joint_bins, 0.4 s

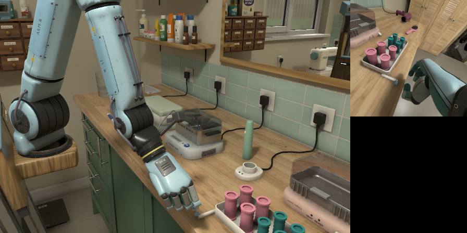R joints 56 20 0 146 17 -27 23, 475 -431 55, 32 0 -95, 0 -100 0, 13, tips 17 27 106, 18 67 108, 6 43 75, -10 40 67, -21 39 60. Torso joints 666. Camera 162 -920 483, 47 82 -34, 87 -50 0

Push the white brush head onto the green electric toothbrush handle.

116 144 128 119 141 120 127 34 128 128 128 128 128 128 128 128 128 128 128 128 128 128 128 128
